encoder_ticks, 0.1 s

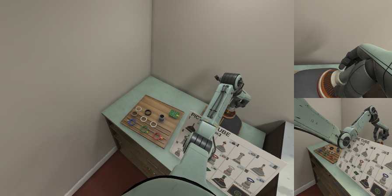R joints 10 45 75 -26 -90 36, 791 -207 211, 2 -3 -100, 59 -81 4, 45, tips 19 24 148, 31 88 150, 8 88 149, -14 48 77. Torso joints 599. Base. Camera 102 34 819, 62 30 -72, 43 -90 0
2163,2562,2907,1750,1021,2463,45,19,24,148,31,88,150,8,88,149,-14,48,77,599,0,0,2048

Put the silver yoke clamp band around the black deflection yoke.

2163,2562,2907,1750,1021,2463,45,19,24,148,31,88,150,8,88,149,-14,48,80,599,0,0,2048
